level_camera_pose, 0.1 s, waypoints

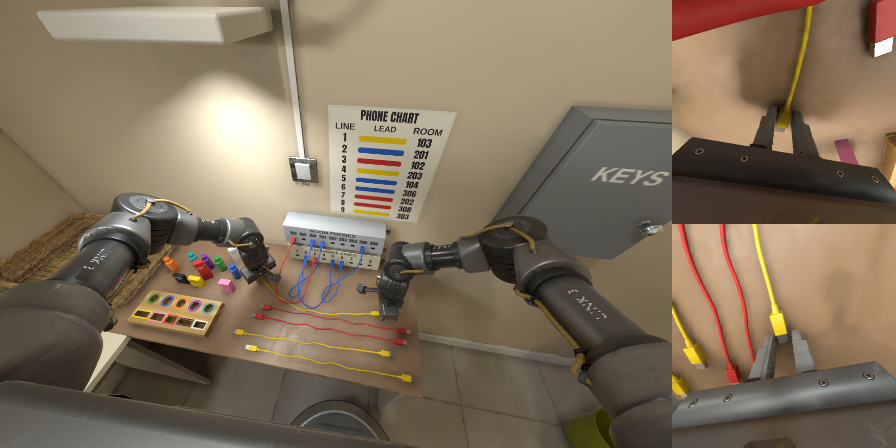R 159 759 316, 0 100 0, 1 0 100, 22. L -283 757 451, -15 97 17, -73 1 -69, 22. Base. Camera 1572, 0 72 70, 100 0 0
R540690329500600500501500600022 L429689363485597517427501431022 B500500500

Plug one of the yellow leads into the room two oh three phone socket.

R540690329500600500501500600000 L429689363485598516428501431000
